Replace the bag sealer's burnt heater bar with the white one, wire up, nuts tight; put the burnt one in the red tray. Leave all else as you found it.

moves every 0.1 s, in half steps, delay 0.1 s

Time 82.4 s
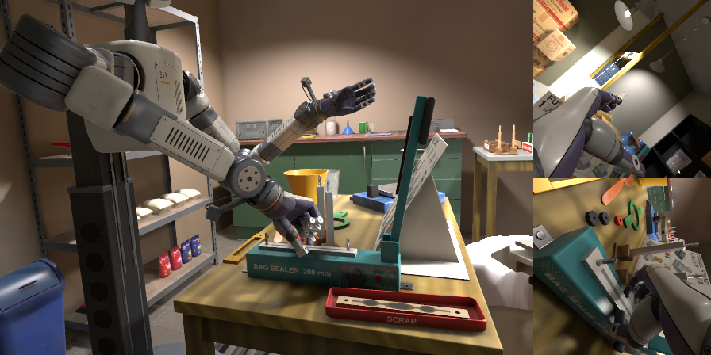C509 R519567426551584482534500594011t517528607i517565608m507545563r490543556l478542551e430480377 L555486504494488401403522503096t515512623i521394624m504394625r487393622l472396602e475543589

R500500500t499493501i499507500m500499503r500499502l500499501
Rt500493501i499507500m500499506r500497503l500499503
R500492500t501495499i499506499m500500506r500498506l500499503
R500486500t501498498i500501499m500500506r500499504l501498506
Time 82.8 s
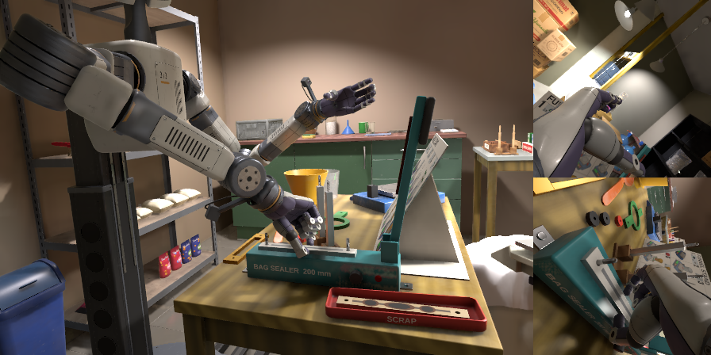C509 R518567426551584482534500594022t516521608i517572608m507544567r490540559l478541553e429480376 L555486504494488401403522503096t515512623i521394624m504394625r487393622l472396602e475543589

R500478500t501501499i500499500m500500505r500500503l501499504
R499476502t500503500m500500504r500500502l501499504
R500482500i500499500r500500502l500500502
Ri500499500r500500502l500500502
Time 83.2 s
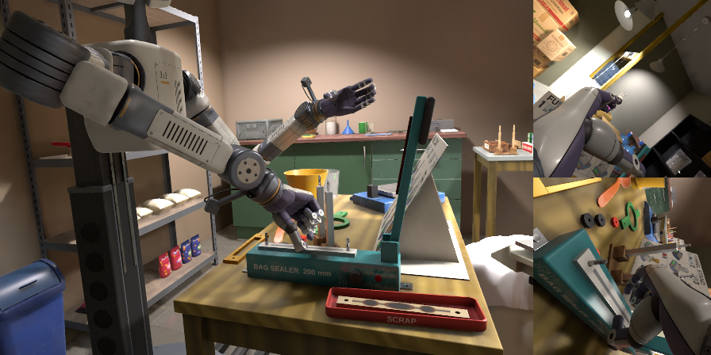C509 R518563426551584482534500594022t517521606i517572608m507544573r490540563l479539558e428479376 L555486504494488401403522503096t515512623i521394624m504394625r487393622l472396602e475543589

Rr500500502
Rr500500502
hold
Re497508500
Re492522501
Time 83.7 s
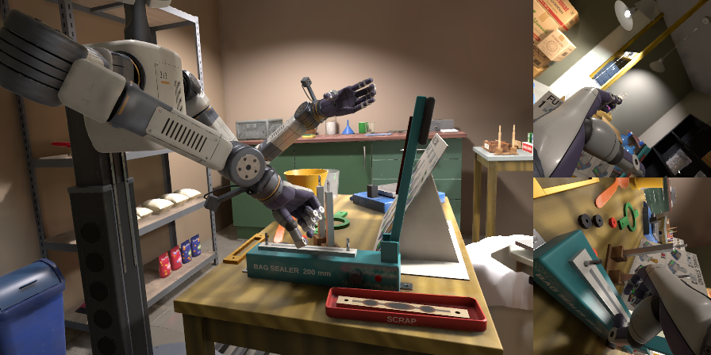C509 R519563425551584482534500594020t516523607i517571607m507544574r490540566l479539560e427479376 L555486504494488401403522503096t515512623i521394624m504394625r487393622l472396602e475543589

Re483528500
R500500500e484528501
Re484526501
Re486528502
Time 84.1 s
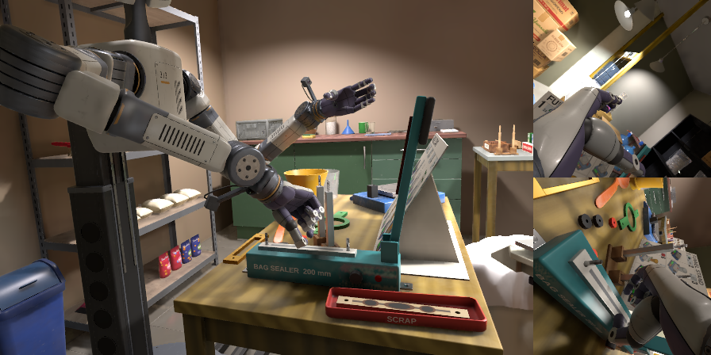C509 R519563426551584482534500594020t516522607i517571607m507544574r490540566l479539560e425483376 L555486504494488401403522503096t515512623i521394624m504394625r487393622l472396602e475542589

Re486526502
Re483528503
Re485528504
Re486528505
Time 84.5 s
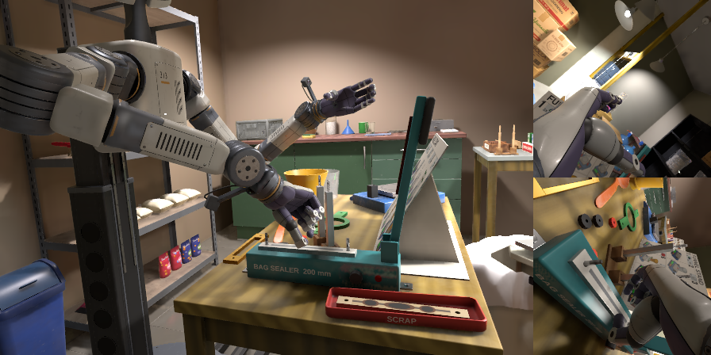C509 R519563425551584482534500594020t516522607i517571607m507544574r490540566l479539560e421489376 L555486504494488401403522503096t515512623i521394624m504394625r487393622l472396602e475542589

Re486528505
Re488530506
Re487532508
Re486534509
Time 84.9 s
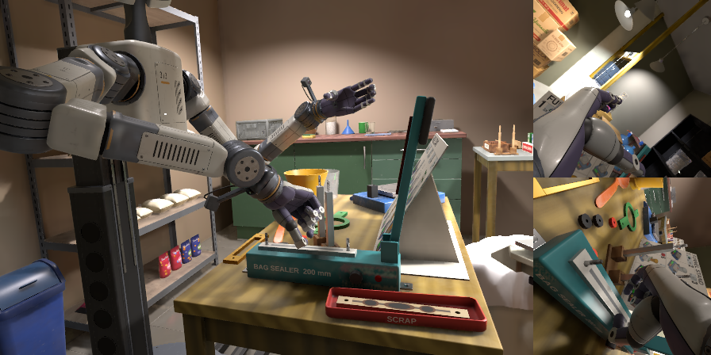C509 R519563425551584482534500594020t516522607i517571607m507544574r490540566l479539560e419495377 L555486504494488401403522503096t515512623i521394624m504394625r487393622l472396602e475543589

Re485536511
Re483540513
Re487542515
Re487544518
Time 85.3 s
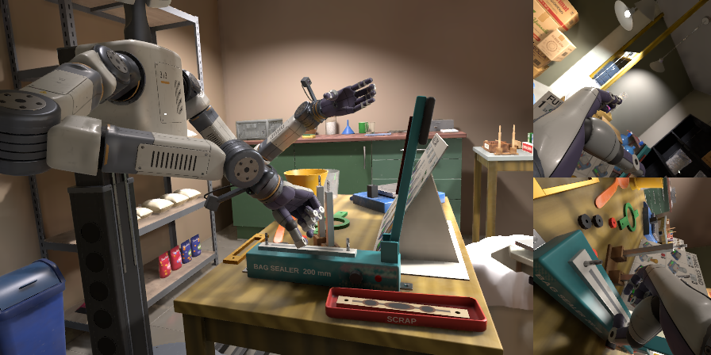C509 R519563426551584482534500594020t516522607i517571607m507544574r490540566l479539560e415502380 L555486504494488401403522503096t515512623i521394624m504394625r487393622l472396602e475542589

Re486548522
Re486554527
Re487558532
R499498502500502500500t500495500i500506500e485556534
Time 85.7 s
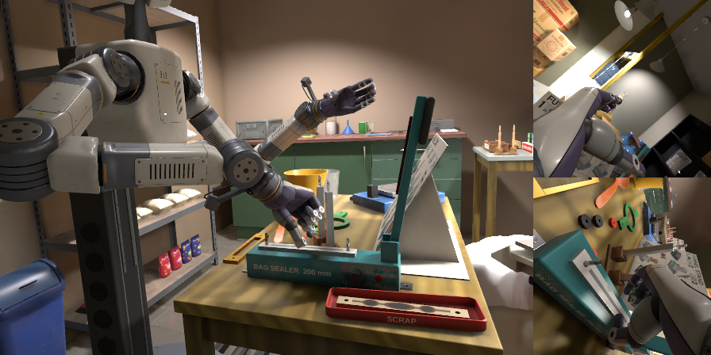C509 R519563426551584482534500594020t516522607i517571607m507544574r490540566l479539560e412512384 L555486504494488401403522503096t515512623i521394624m504394625r487393622l472396602e475542589

R493486500506504495500i499506500e476530520
R486474502511508488500
R479466502519512484500t500498500
R475466504526516481500
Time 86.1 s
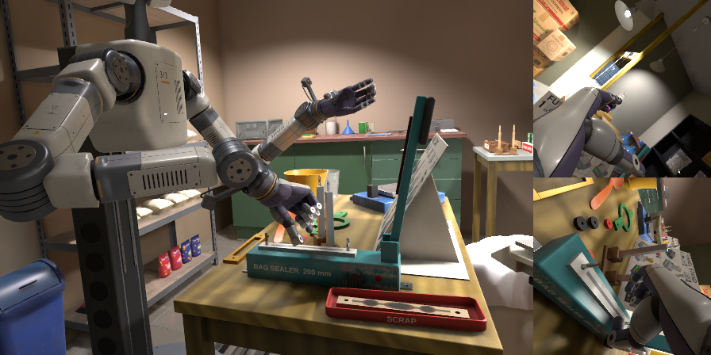C509 R517560426554583484536495593027t516518607i516577608m507544574r490540566l479539560e407519388 L555486504494488401403522503096t515512623i521394624m504394625r487393622l472396602e475542589

R474472506528520481500
R476482510529522484500
R476488510531522485500
R476488510531522485500
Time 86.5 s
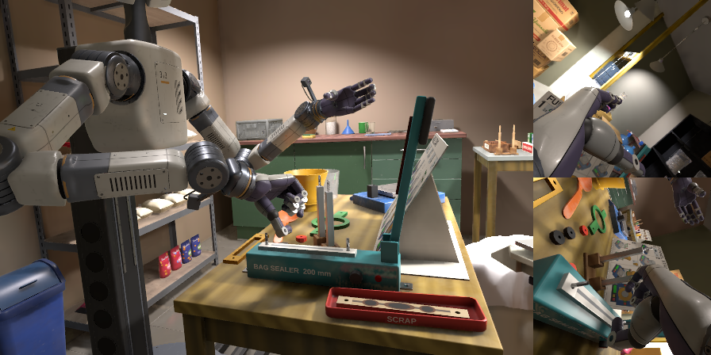C509 R512554427562578492546472584029t517517607i516577607m507544574r490540566l479539560e395517388 L555486504494488401403522503096t515512623i521394624m504394625r487393622l472396602e475542589

R476490510531522485500
R475490511531522485500
R476490510531522485500
R476488510529522487500
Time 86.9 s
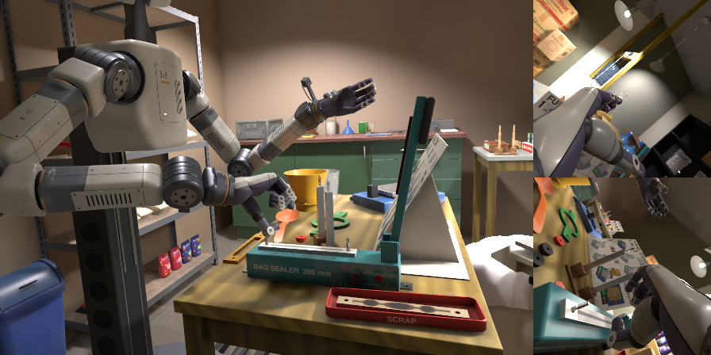C509 R507551430570571499555447564029t517517607i516577607m507544574r490540566l479539560e380522398 L555486504494488401403522503096t515512623i521394624m504394625r487393622l472396602e475542589

R475490511531522488500
R475492514530522489500
R477494518530522492500e462518546
R478496524532520496500e473492513
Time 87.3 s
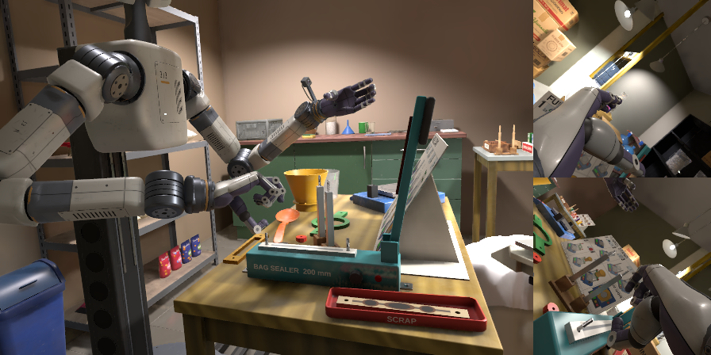C509 R502549432575566502558432544029t517517607i516577607m507544574r490540566l479539560e372528407 L555486504494488401403522503096t515512623i521394624m504394625r487393622l472396602e475542589

R479502529536520501500e485470479
R478506531535518506500e494466471
R478506534534518507500e493480485
R478506534534518507500e489496505
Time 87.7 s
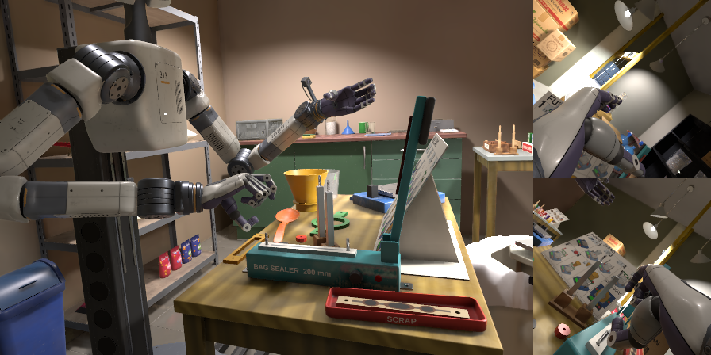C509 R497549438575565508564424514029t517517607i516577607m507544574r490540566l479539560e368523406 L555486504494488401403522503096t515512623i521394624m504394625r487393622l472396602e475542589

R477506535534518507500e484506518
R477506535534518507500e486510522
R480510538526518511500
R482516542519516518500
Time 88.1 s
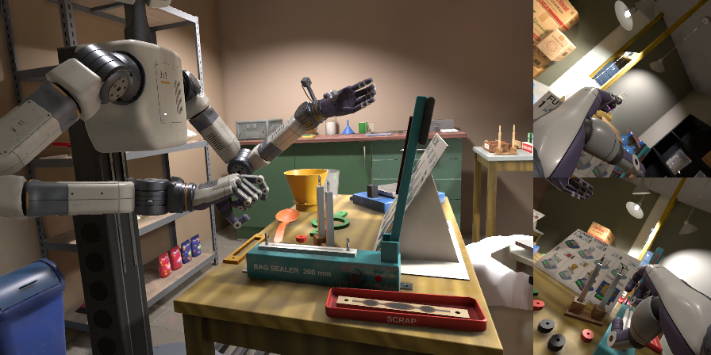C509 R492550446573567514568428487029t517517607i516577607m507544574r490540566l479539560e366524409 L555486504494488401403522503096t515512623i521394624m504394625r487393622l472396602e475543589

R486524547509514526500
R488530551501514533500
R489534553496512536500
R489534553495510541500
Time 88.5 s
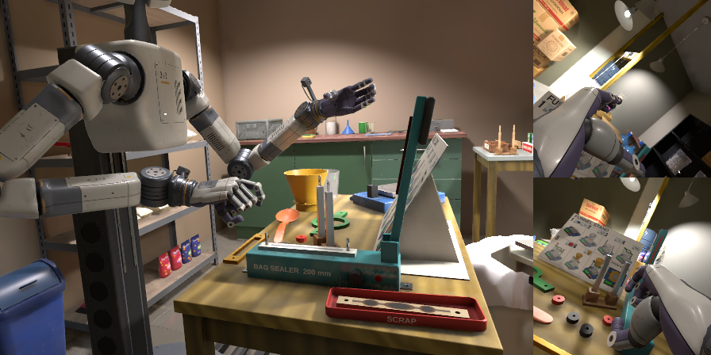C509 R489555454562577512577441476029t517517607i516577607m507544574r490540566l479539560e371528408 L555486504494488401403522503096t515512623i521394624m504394625r487393622l472396602e475542589

R491532550495510541500
R493530547496508539500
R495530541496508539500e559558555
R497532535498508540500e562552554
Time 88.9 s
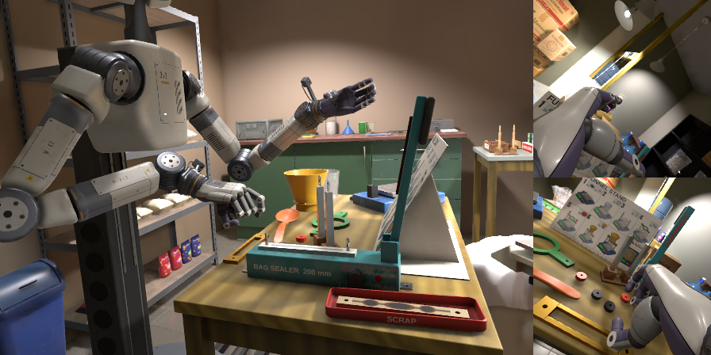C509 R486563465539592505589464472029t517517607i516577607m507544574r490540566l479539560e381540416 L555486504494488401403522503096t515512623i521394624m504394625r487393622l472396602e475542589

R499538526498508540500
R500542517498508538500
R503540507497508532500
R503534502497506525500
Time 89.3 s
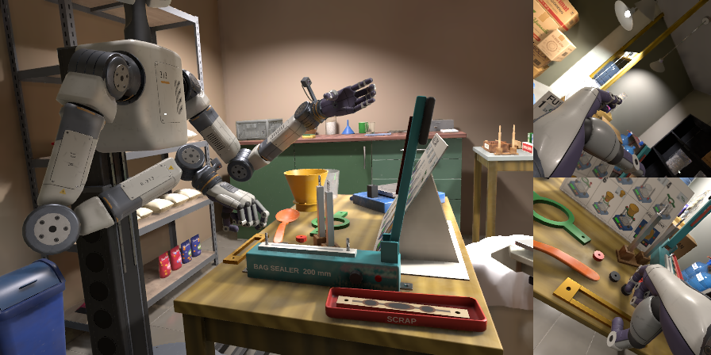C509 R484571471512599502594490467029t517517607i516577607m507544574r490540566l479539560e393550427 L555486504494488401403522503096t515512623i521394624m504394625r487393622l472396602e475542589

R503520500498504513500
hold
hold
R498500499500500500500
